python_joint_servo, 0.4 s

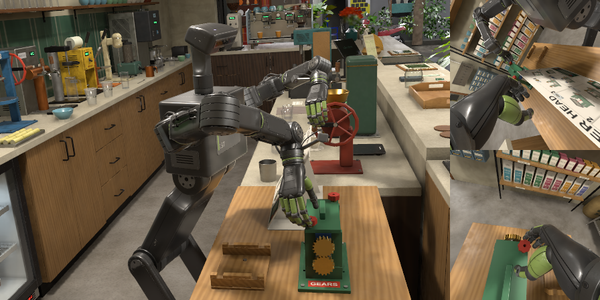R joints 115 34 -121 122 -100 88 3, 442 -183 200, 34 22 -91, 0 -97 -23, 63, tips 15 12 124, 23 90 125, 5 91 126, -12 84 122, -27 83 109. L joints 113 97 -89 123 131 -82 -64, 302 308 323, 22 -5 -97, 3 100 -5, 25, tips 15 -27 124, 21 -67 126, 3 -67 125, -13 -67 121, -27 -69 109. Torso joints 450. Base. Camera 862 -1383 767, -47 84 -28, 88 47 -7
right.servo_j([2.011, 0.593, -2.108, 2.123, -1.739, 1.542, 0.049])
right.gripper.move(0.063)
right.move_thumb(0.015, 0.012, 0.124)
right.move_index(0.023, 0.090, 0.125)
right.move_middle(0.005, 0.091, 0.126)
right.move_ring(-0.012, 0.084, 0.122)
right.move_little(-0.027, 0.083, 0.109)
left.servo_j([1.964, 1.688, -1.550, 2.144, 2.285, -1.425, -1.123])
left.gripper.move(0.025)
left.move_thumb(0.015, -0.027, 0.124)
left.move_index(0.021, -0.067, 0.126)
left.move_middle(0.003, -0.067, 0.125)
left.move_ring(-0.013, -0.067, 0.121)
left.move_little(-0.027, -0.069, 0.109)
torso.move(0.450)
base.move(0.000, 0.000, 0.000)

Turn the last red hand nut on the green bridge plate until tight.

right.servo_j([2.017, 0.687, -2.131, 2.150, -1.767, 1.530, -0.004])
right.gripper.move(0.053)
right.move_index(0.021, 0.079, 0.125)
right.move_middle(0.004, 0.081, 0.125)
right.move_ring(-0.012, 0.081, 0.122)
right.move_little(-0.027, 0.084, 0.109)
left.servo_j([1.961, 1.680, -1.554, 2.139, 2.282, -1.421, -1.122])
left.move_ring(-0.013, -0.068, 0.122)
left.move_little(-0.028, -0.069, 0.109)
base.move(0.000, 0.001, 0.002)
